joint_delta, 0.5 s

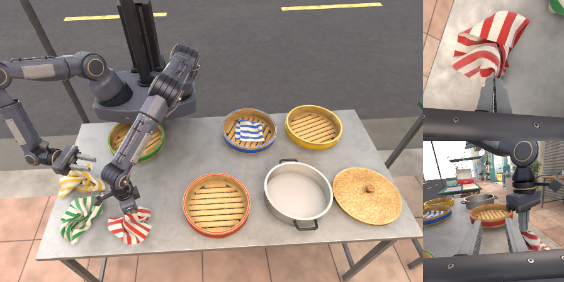R joints 41 55 7 101 62 74 19, 455 -176 950, 29 96 -1, 96 -29 0, 34. L joints -15 78 11 53 -35 61 -31, 597 -28 839, 0 -1 -100, -93 -36 0, 2. Torso joints 565. Base. Camera 1113 254 1796, -65 3 -76, 7 100 -2

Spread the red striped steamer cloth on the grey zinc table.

L486406510555517547505498 B500500500
